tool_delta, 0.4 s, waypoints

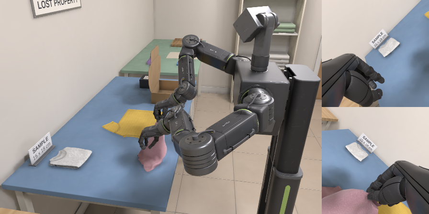R -18 619 1178, -21 98 4, -96 -21 18, 0, tips 12 35 105, 19 42 105, 3 42 106, -11 38 102, -23 40 92. L -60 625 963, -20 98 5, 94 21 -26, 7, tips 9 -30 102, 22 -48 107, 2 -50 107, -10 -49 102, -25 -51 93. Base. Camera 821, 0 42 91, 100 1 0

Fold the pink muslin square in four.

R500500500t507537477i496479488m502489493r500500500l500500500 L479501523501507533531t501516501i498483500m501486499r500486500l502486499 B500500500
